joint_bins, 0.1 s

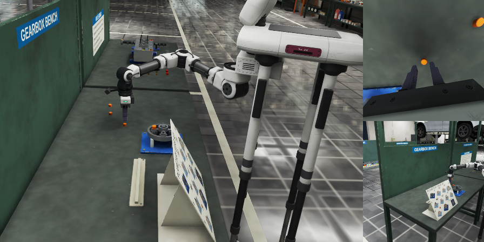R joints 34 100 -96 97 -81 84 34, 755 127 50, 0 -1 -100, 46 -89 1, 31. Torso joints 634. Base. Camera 76 1652 786, 22 -89 -41, -96 -27 7

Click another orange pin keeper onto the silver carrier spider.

128 125 125 128 125 125 128 73 128 128 128 128
